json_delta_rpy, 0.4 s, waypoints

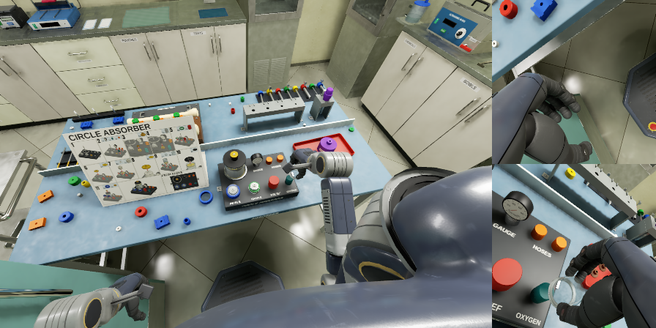R 390 -316 137, 0 0 -100, 98 -20 0, 33, tips 15 23 125, 24 71 125, 6 72 125, -10 42 57, -22 42 51. L 157 252 94, -47 0 -88, -88 0 47, 40, tips 15 -19 124, 21 -75 125, 4 -74 126, -12 -75 122, -27 -77 109. Base. Head -18 56. Camera 98 -22 738, 53 -17 -83, -31 -95 0

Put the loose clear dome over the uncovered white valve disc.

{"right": {"position": {"x": 12.9, "y": 92.6, "z": 10.1}, "rotation": {"roll": -0.2, "pitch": 0.0, "yaw": 7.5}, "grip": 0.19, "thumb": {"thumb_x": 0.6, "thumb_y": 8.4, "thumb_z": -1.7}, "index": {"index_x": -1.0, "index_y": -3.2, "index_z": -0.5}, "middle": {"middle_x": -0.1, "middle_y": -4.5, "middle_z": -1.1}, "ring": {"ring_x": -0.5, "ring_y": 0.6, "ring_z": -0.5}, "little": {"little_x": 0.6, "little_y": -0.8, "little_z": 0.5}}, "left": {"rotation": {"roll": 0.0, "pitch": -0.1, "yaw": 0.0}, "thumb": {"thumb_x": 0.1, "thumb_y": 0.6, "thumb_z": 0.1}, "index": {"index_x": 0.0, "index_y": 0.6, "index_z": 0.4}, "middle": {"middle_x": 0.0, "middle_y": 0.1, "middle_z": 0.0}, "ring": {"ring_x": 0.0, "ring_y": 0.1, "ring_z": 0.0}, "little": {"little_x": 0.1, "little_y": 0.1, "little_z": 0.0}}, "base": {"forward": -0.1, "left": 0.0, "turn_left": 0.0}}
